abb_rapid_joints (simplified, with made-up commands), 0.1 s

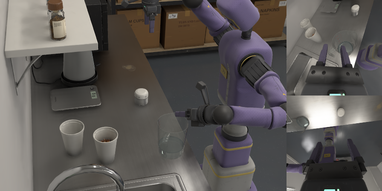R joints 145 10 -137 41 -34 111 -160, 391 -131 410, 0 0 -100, 0 -100 0, 68. L joints 135 93 -128 106 -40 54 -85, 357 244 240, 46 -75 -47, -88 -31 -37, 34. Torso joints 442. Camera 780 1333 1106, -20 -80 -56, -97 23 2
T_ROB_R: MoveAbsJ [145.1,10.0,-136.8,41.0,-33.7,110.8,-160.5], v10, fine, tool0;
T_ROB_R: g_MoveTo 68.0;
T_ROB_L: MoveAbsJ [135.5,92.7,-128.3,105.6,-40.4,54.0,-85.0], v10, fine, tool0;
T_ROB_L: g_MoveTo 34.0;
Set_torso [441.6];

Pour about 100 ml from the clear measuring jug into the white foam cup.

T_ROB_R: MoveAbsJ [145.1,10.1,-136.8,41.5,-33.7,110.5,-160.4], v20, fine, tool0;
T_ROB_L: MoveAbsJ [124.4,99.1,-124.6,109.7,-37.7,41.7,-81.8], v500, fine, tool0;
